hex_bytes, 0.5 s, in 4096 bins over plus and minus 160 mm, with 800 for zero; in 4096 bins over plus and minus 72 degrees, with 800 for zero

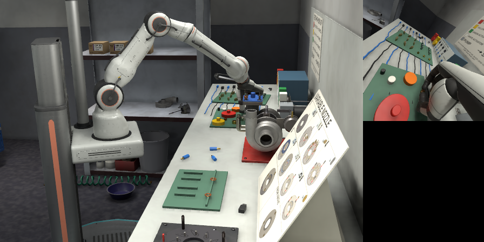R 299 617 2092, 3 100 5, 53 -6 84, 0, tips 24 50 155, 26 80 157, 9 62 96, -14 57 86, -30 57 77. Base. Camera 1450, -1 30 95, 100 3 0

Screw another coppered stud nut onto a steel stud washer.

7FE7FE7B6804801805FF580080080080080080080180E7DA7F38197D67FA80E7E5800800800
